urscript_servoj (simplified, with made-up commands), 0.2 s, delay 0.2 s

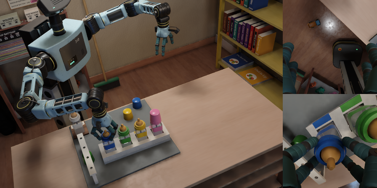R joints 79 60 -71 90 -96 99 -170, 509 -344 150, 1 -1 -100, 95 31 1, 36, tips 19 -26 130, 19 27 131, -19 27 131, -19 -26 131. L joints 106 45 -90 78 -81 103 -56, 538 268 254, 0 0 -100, 0 -100 0, 112, tips 19 66 131, 19 -66 131, -19 -66 131, -19 66 131. Torso joints 677. Base. Camera 1146 -994 1107, -41 64 -64, 88 45 -11
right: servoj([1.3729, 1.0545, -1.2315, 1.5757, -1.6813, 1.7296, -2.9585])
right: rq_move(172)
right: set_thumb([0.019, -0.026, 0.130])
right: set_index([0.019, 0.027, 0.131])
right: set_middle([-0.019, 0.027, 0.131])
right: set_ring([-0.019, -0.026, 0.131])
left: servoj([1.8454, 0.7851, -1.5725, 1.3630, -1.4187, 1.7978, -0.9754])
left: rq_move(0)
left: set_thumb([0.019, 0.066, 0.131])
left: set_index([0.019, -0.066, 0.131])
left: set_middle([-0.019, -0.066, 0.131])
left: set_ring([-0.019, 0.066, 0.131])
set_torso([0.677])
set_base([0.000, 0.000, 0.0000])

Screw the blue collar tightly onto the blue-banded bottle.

right: servoj([1.3563, 1.0445, -1.2148, 1.5683, -1.6928, 1.7408, -2.3137])
right: rq_move(205)
right: set_thumb([0.019, -0.014, 0.127])
right: set_index([0.019, 0.007, 0.125])
right: set_middle([-0.019, 0.007, 0.125])
right: set_ring([-0.019, -0.007, 0.125])
left: servoj([1.8454, 0.7819, -1.5727, 1.3586, -1.4189, 1.7985, -0.9766])
set_base([0.000, 0.000, -0.0002])
